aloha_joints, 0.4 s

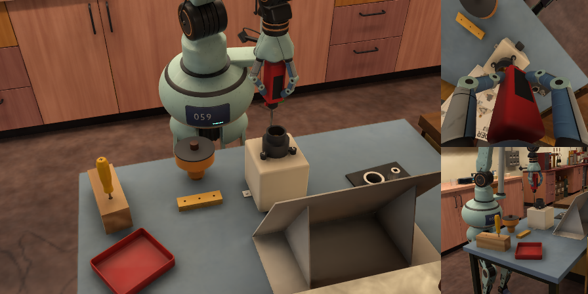R joints -27 1 114 -4 57 -82, 337 168 302, 0 1 -100, -35 94 1, 41, tips 0 -25 145, 24 16 145, -27 14 146. Torso joints 261. Base. Camera 1325 11 886, -79 2 -61, 4 100 -3
[-0.463, 0.014, 1.998, -0.070, 0.997, -1.436, 0.29, 0.000, -0.025, 0.145, 0.024, 0.016, 0.145, -0.027, 0.014, 0.146, 0.261, 0.000, 0.000, 0.000]

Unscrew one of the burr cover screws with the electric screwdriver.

[-0.460, 0.021, 2.003, -0.071, 0.991, -1.438, 0.18, 0.000, 0.001, 0.132, -0.008, -0.005, 0.125, 0.010, -0.006, 0.123, 0.261, 0.000, 0.000, 0.000]
